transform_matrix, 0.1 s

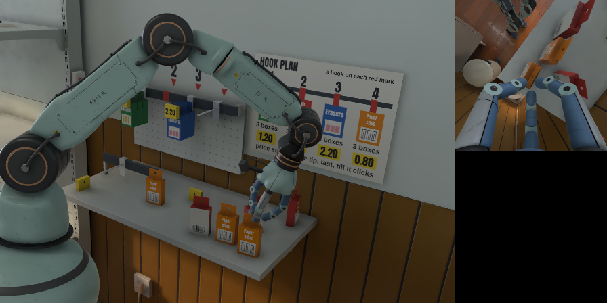R 318 -367 116, -6 33 -94, 99 16 -1, 17, tips 0 -16 147, 14 8 147, -14 8 146. Base. Camera -575 -799 626, 81 48 -34, 53 -85 6
matrix: -0.144 0.988 -0.060 0.318 0.930 0.156 0.332 -0.367 0.337 -0.008 -0.941 0.116; gripper: 0.017; thumb: 0.000 -0.016 0.147; index: 0.014 0.008 0.147; middle: -0.014 0.008 0.146
base: 0.000 0.000 0.000

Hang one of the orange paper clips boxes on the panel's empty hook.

matrix: -0.145 0.988 -0.060 0.318 0.931 0.157 0.330 -0.366 0.336 -0.008 -0.942 0.112; thumb: 0.000 -0.017 0.146; index: 0.015 0.009 0.146; middle: -0.014 0.009 0.147
